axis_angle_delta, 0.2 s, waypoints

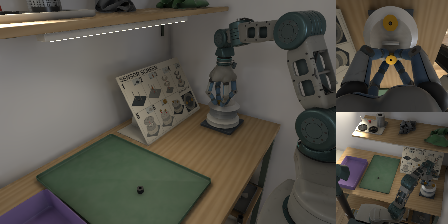R 478 -341 136, 0 0 -100, -67 74 0, 26, tips 0 -23 158, 22 0 158, 0 21 157, -22 0 158. Base. Camera 119 498 532, 55 -71 -45, -80 -60 -3

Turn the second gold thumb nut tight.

position: 0.0 0.0 0.0; rotation: 0.00 0.00 -1.00 46.7; gripper: 0.6; thumb: 0.0 2.3 -1.4; index: -3.4 0.0 -2.2; middle: 0.0 -3.4 -2.2; ring: 3.5 0.0 -2.4
base: 0.0 0.0 0.1
